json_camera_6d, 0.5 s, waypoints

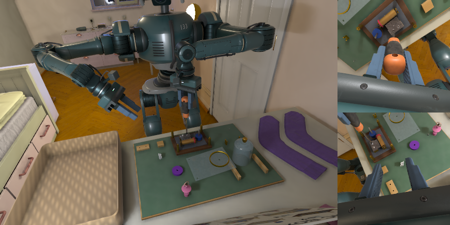R -120 -1 674, 76 57 30, -8 55 -83, 41. L 69 -33 752, 7 83 55, -80 -28 53, 30. Base. Camera 590, -7 -84 -55
{"right": {"position": [-0.120, -0.001, 0.674], "rotation": [0.642, -0.610, -0.466, -0.082, 0.549, -0.832], "gripper": 0.041}, "left": {"position": [0.069, -0.033, 0.752], "rotation": [-0.591, 0.477, -0.651, -0.804, -0.278, 0.526], "gripper": 0.030}, "base": [0.000, 0.000, 0.000]}

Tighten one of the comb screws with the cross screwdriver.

{"right": {"position": [-0.120, -0.001, 0.673], "rotation": [0.642, -0.609, -0.466, -0.082, 0.549, -0.832], "gripper": 0.041}, "left": {"position": [0.071, -0.028, 0.753], "rotation": [-0.988, -0.014, 0.152, 0.135, -0.551, 0.823], "gripper": 0.000}, "base": [0.000, 0.000, 0.000]}
